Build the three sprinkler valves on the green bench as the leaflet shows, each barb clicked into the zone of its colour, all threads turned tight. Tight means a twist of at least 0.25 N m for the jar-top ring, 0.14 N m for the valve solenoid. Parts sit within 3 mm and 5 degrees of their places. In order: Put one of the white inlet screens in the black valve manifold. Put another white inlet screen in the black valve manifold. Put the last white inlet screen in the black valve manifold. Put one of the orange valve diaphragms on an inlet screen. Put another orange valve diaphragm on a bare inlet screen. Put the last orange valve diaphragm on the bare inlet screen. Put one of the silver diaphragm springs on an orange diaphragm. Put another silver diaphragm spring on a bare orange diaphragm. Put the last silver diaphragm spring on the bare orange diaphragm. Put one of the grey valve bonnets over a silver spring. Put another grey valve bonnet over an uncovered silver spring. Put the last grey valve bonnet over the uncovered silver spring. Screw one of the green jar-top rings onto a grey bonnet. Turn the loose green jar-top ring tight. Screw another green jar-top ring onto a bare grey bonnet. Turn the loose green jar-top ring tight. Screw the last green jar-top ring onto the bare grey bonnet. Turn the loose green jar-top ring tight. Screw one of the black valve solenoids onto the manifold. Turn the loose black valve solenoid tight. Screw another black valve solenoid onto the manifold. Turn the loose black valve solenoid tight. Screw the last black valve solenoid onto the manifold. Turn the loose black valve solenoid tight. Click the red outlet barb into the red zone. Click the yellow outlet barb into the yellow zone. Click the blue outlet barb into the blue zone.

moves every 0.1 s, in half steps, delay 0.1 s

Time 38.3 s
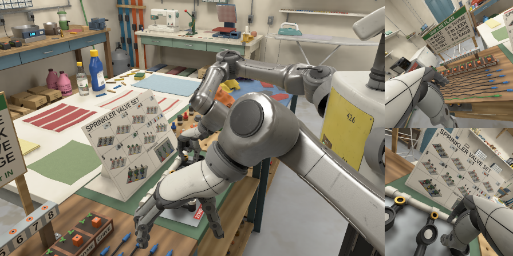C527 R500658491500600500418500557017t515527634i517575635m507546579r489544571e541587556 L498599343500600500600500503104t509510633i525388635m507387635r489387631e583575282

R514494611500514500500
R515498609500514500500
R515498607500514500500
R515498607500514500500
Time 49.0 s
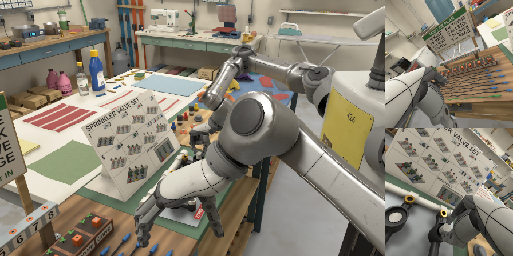C527 R510664509500600501420500560008t516533634i516568635m507549568r489546560e559585571 L498599344500600500600500503104t509510633i525388635m507387635r489387631e583575282

R501510499t500512497
Rt500512497
Rt500512497
Rt500512497
Rt500512497
Rt500506498i501494498
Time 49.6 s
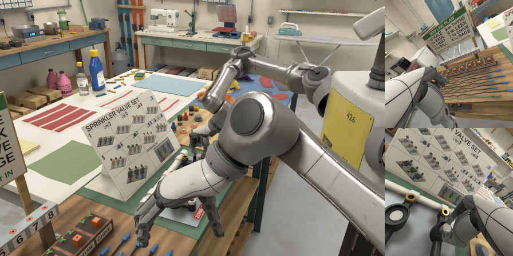C527 R510666509500600501420500560008t516533634i516568635m507549568r489546560e559586570 L498599344500600500600500503104t509510633i525388635m507387635r489387631e583575282

Rt500500499i500499500
Rt500499500i500501500
hold
Rt500499500i500501500
Ri500501500
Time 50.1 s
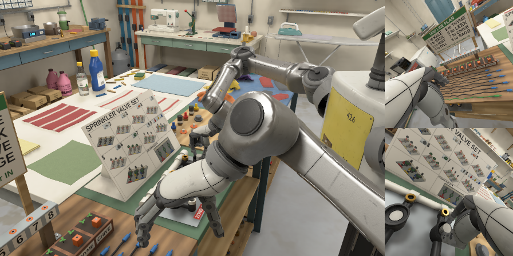C527 R510666509500600501420500560011t515532634i516570635m507549568r489546560e559586570 L498599344500600500600500503104t509510633i525388635m507387635r489387631e583575282

Rt499496500i500504500
Ri500505500
hold
Ri500501500
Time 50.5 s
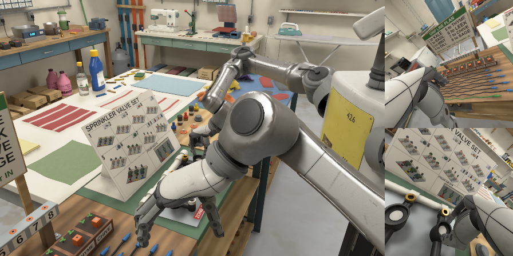C527 R510666509500600501420500560017t515528634i516574635m507549568r489546560e559586570 L498599344500600500600500503104t509510633i525388635m507387635r489387631e583575282

R501486504t500499500m500499505r500498504
R501466507m500498508r500499506
R496456528500504500500m500498508r500499506
R488464563500510500500i500501500m500500506r500499506
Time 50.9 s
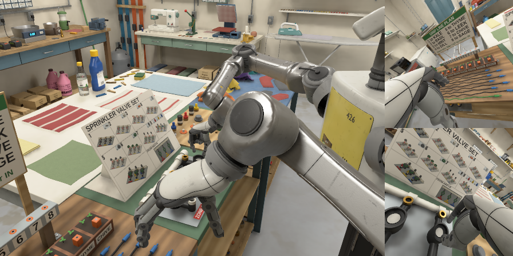C527 R510662510500600501420500560017t515527634i516574635m507547574r489545565e560584571 L498599344500600500600500503104t509510633i525388635m507387635r489387631e583575282

R481476590499514501500t501503500i500497500m500501505r500499506
R479488603499514501500i500498500r500499504
R480494604500514500500t501507499i501493499m499500500r499500500e550470518
R479496603500516500500t500501500i500499500m499500501r500500501
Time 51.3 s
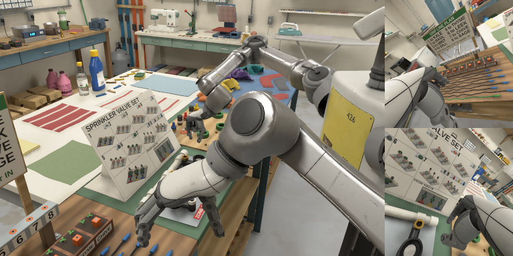C527 R505658530500600500426500568014t515530634i517572635m507547579r489544571e572576577 L498599344500600500600500503104t509510633i525388635m507387635r489387631e583575282

R479496600500516500500t500501500i500498500r500500501
R480498601501514501500t500505499i500495499m500500499r500500499
R480498601501514501500t500499500i499500500m500500501r501500500
R480498601500516503500r501500500
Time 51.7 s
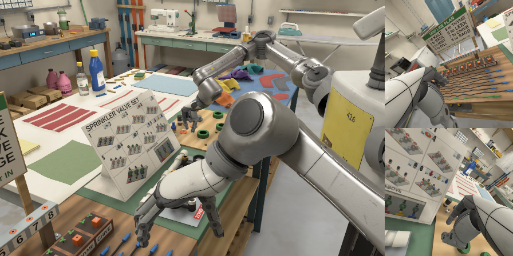C527 R500657553500600500435500576007t516534633i517568635m506547579r489544571e581571580 L498599344500600500600500503104t509510633i525388635m507387635r489387631e583575282

R480502598500516503500r500500501
R480506598501514501500t500498501
R482514591501512501500
R485522575501510501500
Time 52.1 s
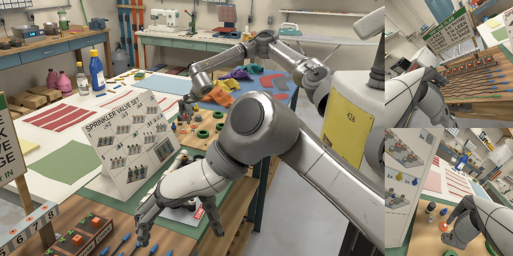C527 R495659577500600500444500583012t515530634i516571635m506547580r489544571e585571581 L498599344500600500600500503104t509510633i525388635m507387635r489387631e583575282

R490532551501508501500
R495540527501506501500
R498532510
R501516501
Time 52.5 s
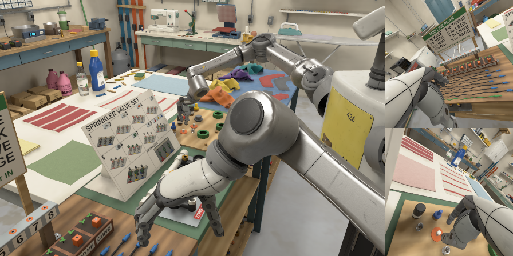C527 R493666585500600500448500586012t515530634i516571635m506547580r489544571e583575581 L498599344500600500600500503104t509510633i525388635m507387635r489387631e583575282

hold
hold
R501496499
hold
hold
